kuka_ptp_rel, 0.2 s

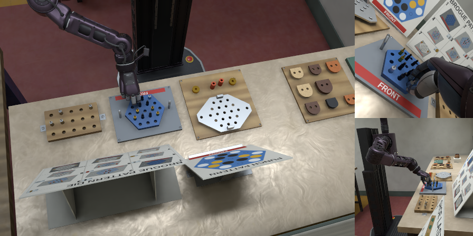R joints 55 77 -87 133 18 -59 81, 408 -251 843, 9 0 -100, 100 -4 9, 10, tips 12 28 104, 20 51 105, 5 50 105, -8 34 48, -19 35 44. Torso joints 645. Base. Camera 964 -362 1908, -38 20 -90, 29 95 9

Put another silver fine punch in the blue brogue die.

PTP_REL {A1 1.16, A2 0.84, A3 0.81, A4 1.31, A5 2.13, A6 -0.86, A7 -1.14}
GRIP(10.6)
SET_ring({ring_x 0.1, ring_y 0.9, ring_z 1.4})
